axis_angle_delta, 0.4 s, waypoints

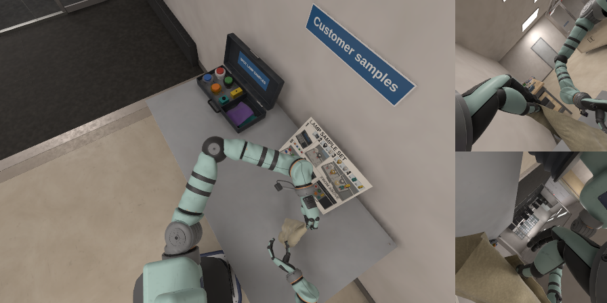R 409 158 201, 29 95 -9, -96 29 0, 41, tips 13 13 104, 18 66 106, 3 66 105. L 480 185 407, 7 -52 -85, -11 84 -53, 0, tips 12 -33 105, 19 -39 104, 7 -41 106. Base. Camera 200 131 1207, 6 43 -90, 98 -17 -2

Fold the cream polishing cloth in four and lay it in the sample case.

right position: 0.6 1.0 0.0; rotation: -0.17 -0.31 -0.94 0.1; gripper: 4.0; thumb: 0.0 0.0 0.0; index: 0.0 0.0 0.0; middle: 0.0 0.0 0.0
left position: 0.0 0.0 0.0; thumb: 0.3 -2.3 -0.9; index: -0.3 1.3 -0.6; middle: -0.2 0.8 -0.5
base: 0.0 0.0 0.0
